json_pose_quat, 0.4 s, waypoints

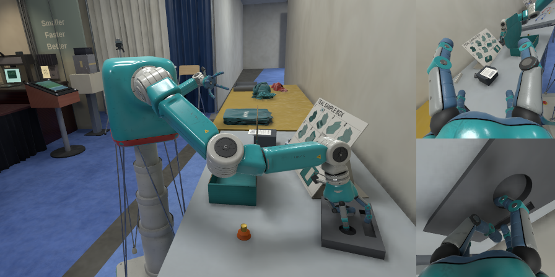R 467 -644 827, 18 -17 -97, 73 -64 25, 16, tips 0 24 85, 29 0 125, 0 53 123, -26 0 125. L 469 294 1096, 20 -98 -7, -89 -21 39, 126, tips 0 73 123, 73 0 123, 0 -73 123, -73 0 123. Base. Camera -97 -1110 1319, 31 89 -34, 94 -35 -5
{"right": {"position": [0.467, -0.644, 0.827], "rotation": [0.118, 0.904, 0.408, 0.049], "gripper": 0.016, "thumb": [0.000, 0.024, 0.085], "index": [0.029, 0.000, 0.125], "middle": [0.000, 0.053, 0.123], "ring": [-0.026, 0.000, 0.125]}, "left": {"position": [0.469, 0.294, 1.096], "rotation": [0.528, 0.649, -0.338, 0.431], "gripper": 0.126, "thumb": [0.000, 0.073, 0.123], "index": [0.073, 0.000, 0.123], "middle": [0.000, -0.073, 0.123], "ring": [-0.073, 0.000, 0.123]}, "base": [0.000, 0.000, 0.000]}

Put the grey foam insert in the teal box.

{"right": {"position": [0.466, -0.644, 0.833], "rotation": [0.118, 0.904, 0.408, 0.047], "gripper": 0.017, "thumb": [0.000, 0.023, 0.084], "index": [0.020, 0.000, 0.124], "middle": [0.000, 0.054, 0.123], "ring": [-0.009, 0.000, 0.119]}, "left": {"position": [0.471, 0.300, 1.102], "rotation": [0.538, 0.640, -0.306, 0.455], "gripper": 0.114, "thumb": [0.000, 0.061, 0.123], "index": [0.061, 0.000, 0.123], "middle": [0.000, -0.061, 0.123], "ring": [-0.061, 0.000, 0.123]}}
